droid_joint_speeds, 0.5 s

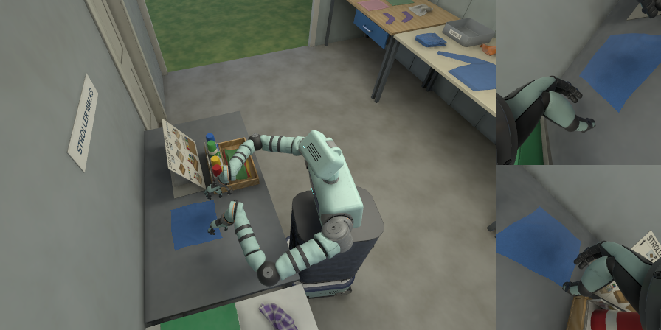R joints 75 47 -52 100 79 -104 96, 597 -130 138, 0 0 -100, 100 -4 0, 39, tips 13 13 104, 18 65 105, 3 65 105. L joints 81 40 -57 100 80 -111 108, 576 65 136, -1 1 -100, -100 -5 1, 45, tips 13 -10 104, 18 -68 105, 3 -68 105. Torso joints 198. Base. Camera 408 690 1356, 0 -64 -77, -99 8 -7

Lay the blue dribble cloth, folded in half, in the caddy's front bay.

[0.01, -0.24, 0.00, -0.72, -0.29, 0.46, -0.52, 0.51, 0.000, 0.000, 0.000, 0.000, 0.000, 0.000, 0.000, 0.000, 0.000, 0.02, -0.31, -0.02, -0.72, -0.35, 0.45, -0.46, 0.44, 0.000, 0.000, 0.000, 0.000, 0.000, 0.000, 0.000, 0.000, 0.000, 0.000, 0.000, 0.000, 0.000]
